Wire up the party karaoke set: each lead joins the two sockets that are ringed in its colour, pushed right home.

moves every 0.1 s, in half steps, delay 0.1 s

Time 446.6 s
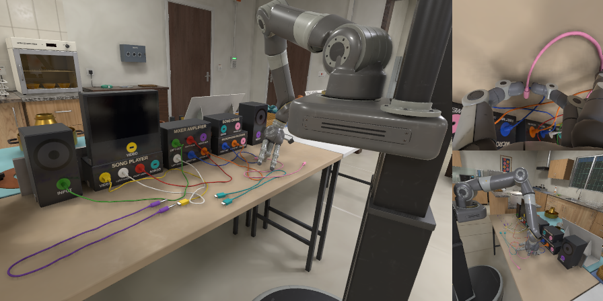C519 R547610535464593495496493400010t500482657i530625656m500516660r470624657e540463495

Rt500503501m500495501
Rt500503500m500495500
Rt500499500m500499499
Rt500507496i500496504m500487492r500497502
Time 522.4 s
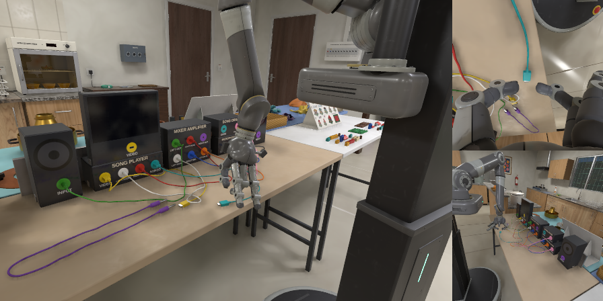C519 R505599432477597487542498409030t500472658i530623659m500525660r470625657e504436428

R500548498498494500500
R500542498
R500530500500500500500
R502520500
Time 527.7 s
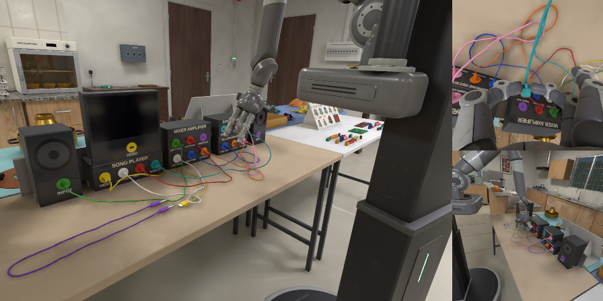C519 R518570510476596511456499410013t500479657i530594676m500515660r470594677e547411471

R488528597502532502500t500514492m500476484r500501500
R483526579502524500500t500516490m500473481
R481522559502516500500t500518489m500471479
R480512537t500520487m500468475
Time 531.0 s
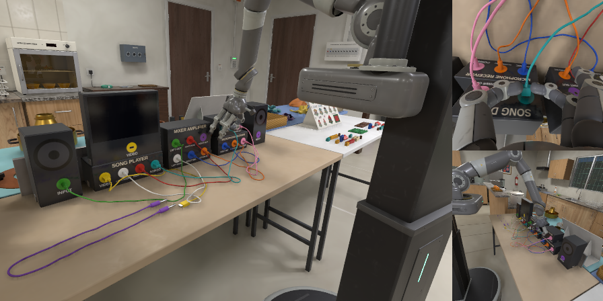C519 R506578545479596517434499425012t500479658i530594676m500515660r470594676e530432475

Rt500519489m500470479
Rt500521487m500467476
R496500502t500522486m500466474
hold
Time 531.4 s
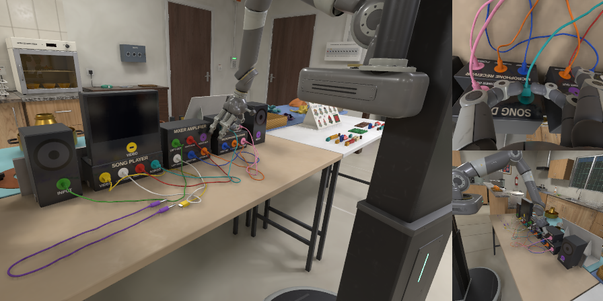C519 R506578545478596519434499425012t500480658i530594676m500515660r470595676e532431476

hold
hold
hold
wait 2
R494498504500500498500
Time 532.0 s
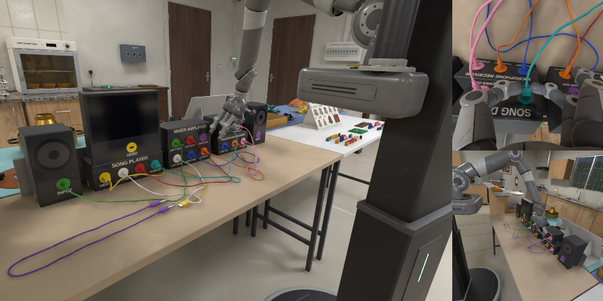C519 R506578545478596519434500425012t500480658i530594676m500515660r470595676e532431476

R492498504498498496500
R490500505498496498500
R486502507
R484500507500496500500
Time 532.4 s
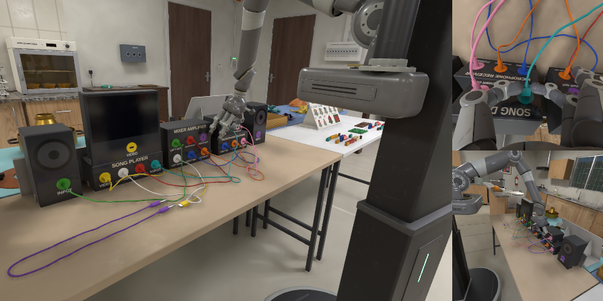C519 R506578545479596518434500425012t500480658i530594676m500515660r470595676e530432475

R484496507
R480498507500496502500
R478500507
R476500507500496500500
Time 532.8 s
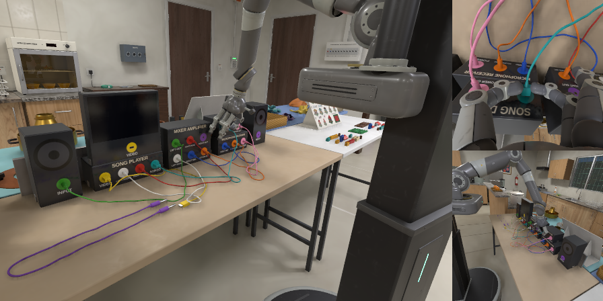C519 R506577546479596518435500424012t500480658i530594676m500515660r470595676e530432476

R474498507500494500500
R476498503
R474498505502496500500
R472498506
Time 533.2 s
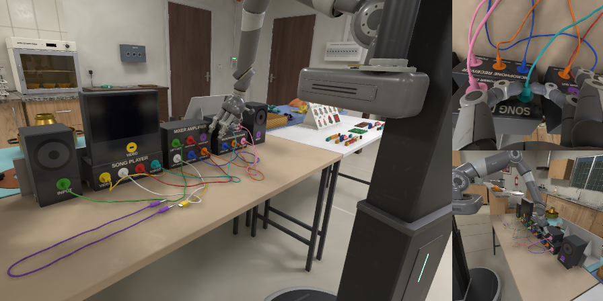C519 R505578546478596517437499422012t500479658i530594676m500515661r470595676e530433476

R468498506
hold
R468498506
hold
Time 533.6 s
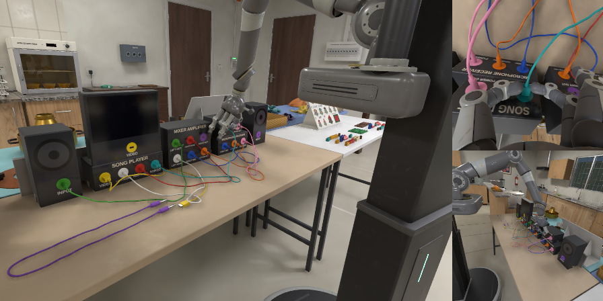C519 R504578546479596517437500422013t500479658i530594676m500515660r470594676e529433475

R470498508
hold
hold
R476498505t500512494m500481489
R482498505t500501500m500499500r500499500
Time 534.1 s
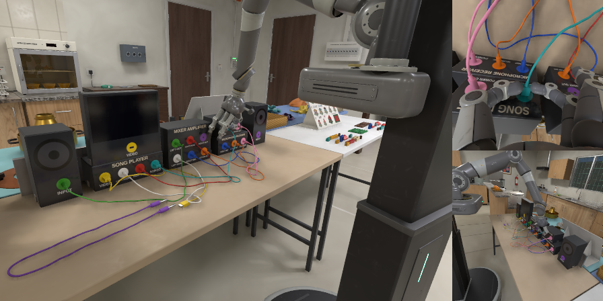C519 R504578546478596517437500422013t500479658i530594676m500515661r470594676e529433475

R488498503500500500500t500498500m500501500r500501500
R492500500t500497500m500503500r500501500
R498500498t500496500m500504500r500501500
R504500498500502500500t500494500i500509496m500508500r500507497
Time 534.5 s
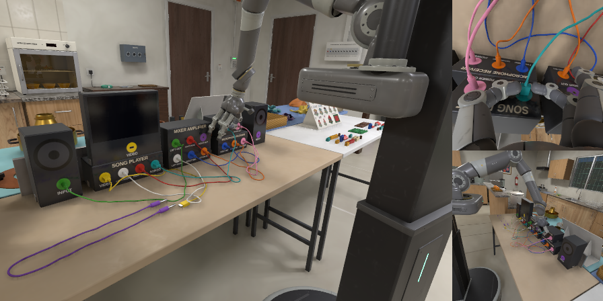C519 R504577546478596517438500422017t500477658i530594676m500517661r470593677e529432475

R508500498i500517491r500522488
R508498496t500499499i500517490m500504499r500521487
Ri500516489r500517488
Rt500502500i500514490r500513490
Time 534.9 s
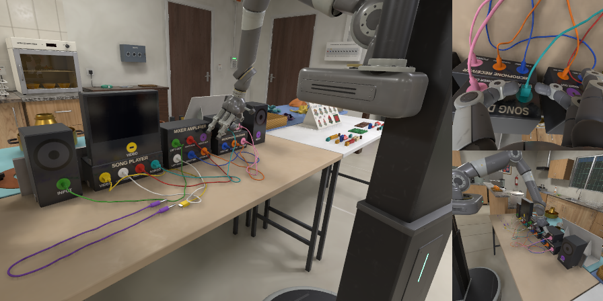C519 R505577545478596517437500422028t500472658i530608669m500524661r470610668e530431475

Ri500510492
Ri500507495r500506495
R500500500
R498500498
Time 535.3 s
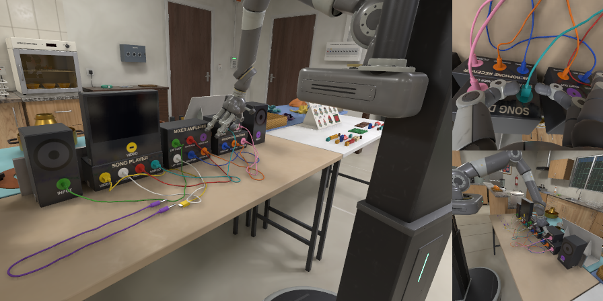C519 R505577545478596517437500422027t500474658i530622659m500524660r470623658e530431475

hold
hold
hold
R502498500
R504490492
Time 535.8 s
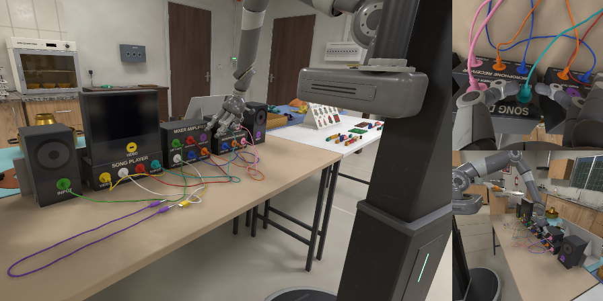C519 R505577545479596518437500422027t500474658i530624657m500524660r470624657e530431475

R507480480498502500500
R505470456492512500500
R502466436486522501500
R498472428482528501500
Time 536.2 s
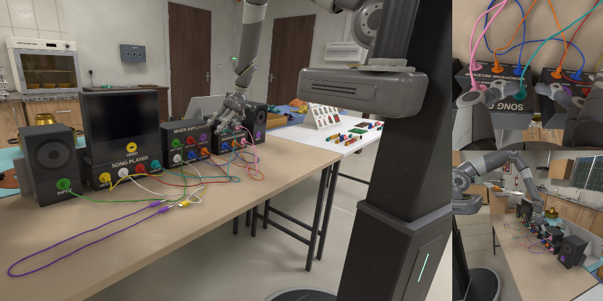C519 R506572538479597515432497427027t500474658i530624657m500524660r470624657e530426472

R494480426480530503500
R490484428480530503500
R486486427480530503500
R482490425482530505500
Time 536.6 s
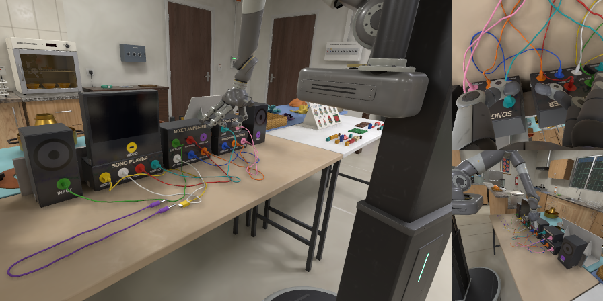C519 R505568524479598507419487443027t500474658i530624657m500524660r470624657e529419463

R480492425484532507500
R478496425484532507500
R476498425486532507500
R473500421488532507500
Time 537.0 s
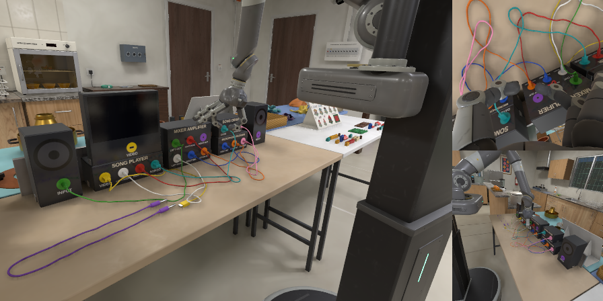C519 R500566505475597501408476470027t500474658i530624657m500524660r470624657e529414457

R469500420490534507500
R467502420492534508500
R465504420494534508500
R466506424498532504500
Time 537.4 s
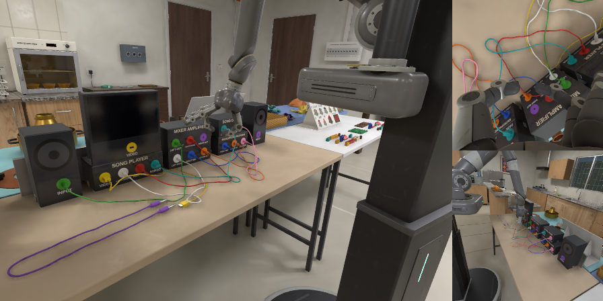C519 R492566487469595502405470497027t500474658i530624657m500524660r470624657e530410451

R466508428500530504500
R466510428502528502500
R464510430504528500500
R460512432506528500500e460514400
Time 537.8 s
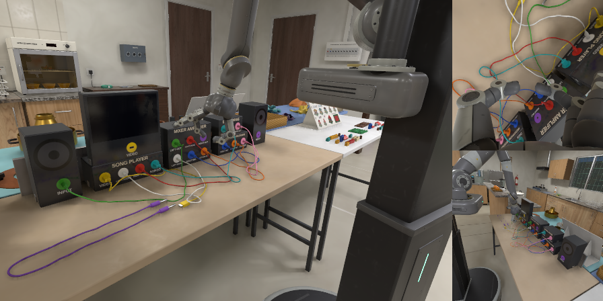C519 R485568471469595510407468519027t500474658i530624657m500524660r470624657e526409440

R456514428510530497500e462520392
R454518425512532493500e463526382
R449522423511532489500
R446524425511532487500
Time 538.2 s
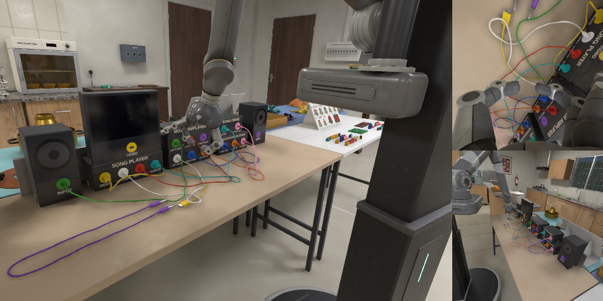C519 R475572455477595522413469539027t500474658i530624657m500524660r470624657e518413418

R446526429513530485500
R448528433513528483500e475564409
R446530437511528481500
R447532445511528479500
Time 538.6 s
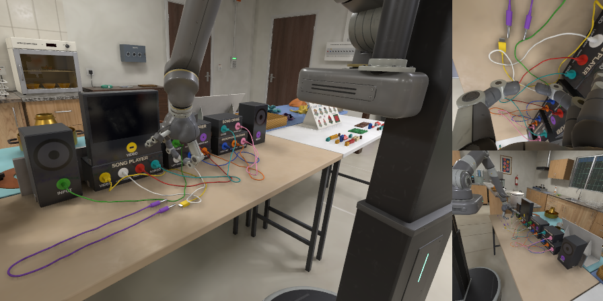C519 R464578439495594534421475556027t500474658i530624657m500524660r470624657e511425394

R449536449509526479500
R449536453507526480500
R454536463505524480500
R458538472503522480500
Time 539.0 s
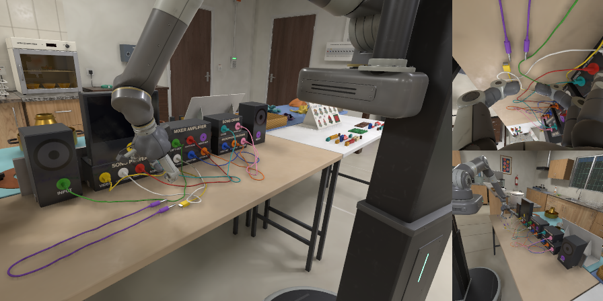C519 R454585429515591539429483569027t500474658i530624657m500524660r470624657e504445387

R463540480501520482500
R467542486501518486500
R475536491500512492500
R488524499
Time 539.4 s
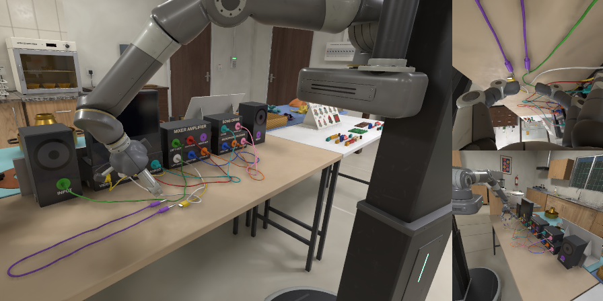C519 R445595424535586536440491579027t500474658i530624657m500524660r470624657e498470391

R494510500
R498504500
hold
hold
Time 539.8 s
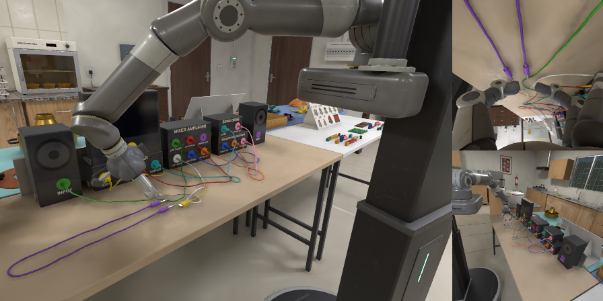C519 R444597424536586536441492580027t500474658i530624657m500524660r470624657e497476393

hold
hold
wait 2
R500510500
R500522500
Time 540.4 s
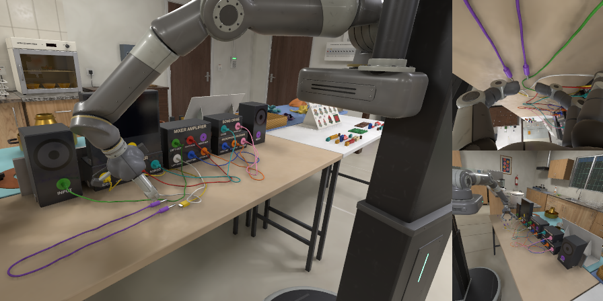C519 R444598424535587535441491580027t500474658i530624657m500524660r470624657e497476393

R502538502
R500546502502502500500
R500542500
R500532500500500500500
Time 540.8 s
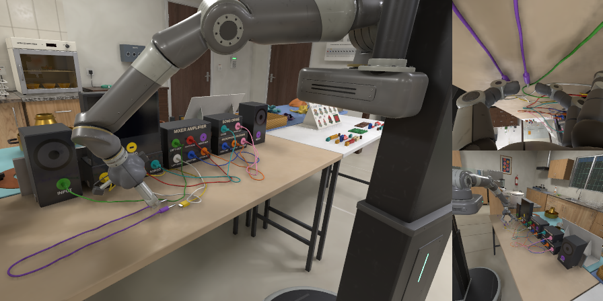C519 R444605424536586536441491580027t500474658i530624657m500524660r470624657e497484395

R500522500
R500514502
R502510502
Rt500504500m500495500
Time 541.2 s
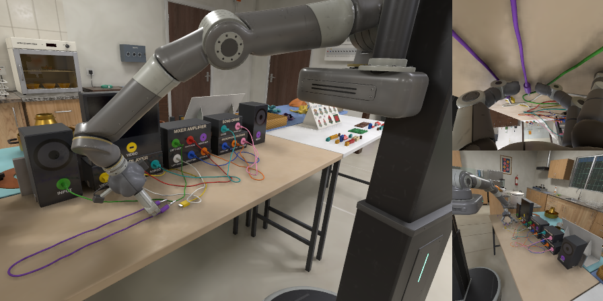C519 R444610423536586536441492580026t500474657i530624657m500524660r470624657e497490396

Rt500504501
Rm500495500
Rt500503501m500495500
Rt500503501m500495500
